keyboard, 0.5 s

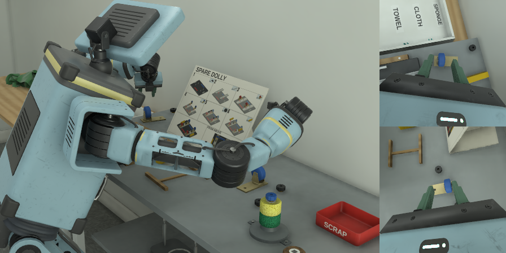R 232 685 1609, -40 80 45, 76 2 65, 45. L -180 680 2221, -13 79 60, 98 0 22, 45. Base. Camera 809, 0 35 94, 100 0 0

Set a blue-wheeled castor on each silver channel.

L> d3 w3 q9
